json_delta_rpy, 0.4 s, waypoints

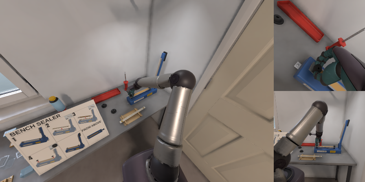R 640 -4 834, -1 -2 -100, 91 41 -2, 17, tips 15 30 124, 23 61 125, 7 62 125, -10 41 57, -22 41 52. Base. Camera 22 128 1461, 71 -22 -67, -29 -96 0

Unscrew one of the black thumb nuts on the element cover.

{"arm": {"position": {"x": -0.4, "y": -1.5, "z": 0.4}, "rotation": {"roll": 1.0, "pitch": -0.4, "yaw": 16.9}, "grip": 0.02, "thumb": {"thumb_x": 2.6, "thumb_y": 25.0, "thumb_z": -9.3}, "index": {"index_x": -1.8, "index_y": -13.4, "index_z": -4.9}, "middle": {"middle_x": -1.1, "middle_y": -12.7, "middle_z": -5.2}, "ring": {"ring_x": -0.8, "ring_y": 1.7, "ring_z": -1.0}, "little": {"little_x": 0.4, "little_y": -0.1, "little_z": 0.2}}, "base": {"forward": -0.2, "left": 0.0, "turn_left": 0.0}}
